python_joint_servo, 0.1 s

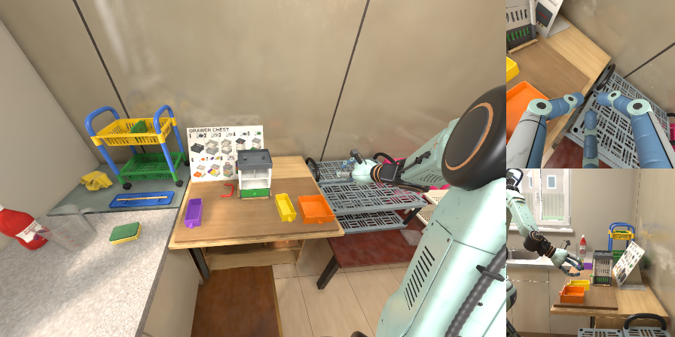R joints 52 14 116 -90 -44 149, 461 -329 221, 82 -1 -57, 0 -100 1, 22, tips 0 -19 147, 16 9 146, -16 9 146. Torso joints 290. Base. Camera 53 184 653, 76 -24 -61, -30 -95 0
arm.servo_j([0.903, 0.246, 2.025, -1.567, -0.764, 2.597])
arm.gripper.move(0.022)
arm.move_thumb(0.000, -0.019, 0.147)
arm.move_index(0.016, 0.009, 0.146)
arm.move_middle(-0.016, 0.009, 0.146)
torso.move(0.290)
base.move(0.000, 0.000, 0.000)

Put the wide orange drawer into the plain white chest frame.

arm.servo_j([0.900, 0.243, 2.028, -1.564, -0.761, 2.596])
arm.move_thumb(0.000, -0.020, 0.147)
arm.move_middle(-0.016, 0.010, 0.146)
base.move(0.001, 0.027, -0.042)
